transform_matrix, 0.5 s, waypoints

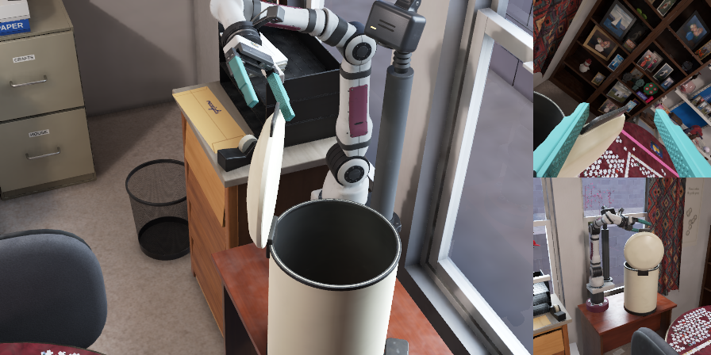R 276 204 521, 4 95 -30, 80 15 58, 80. Camera 696 1220 1224, -30 -73 -61, -93 37 1
matrix: -0.601 0.798 0.037 0.276 0.262 0.154 0.953 0.204 0.755 0.582 -0.302 0.521; gripper: 0.080

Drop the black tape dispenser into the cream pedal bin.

matrix: -0.603 0.797 0.043 0.283 0.261 0.146 0.954 0.197 0.754 0.586 -0.295 0.523
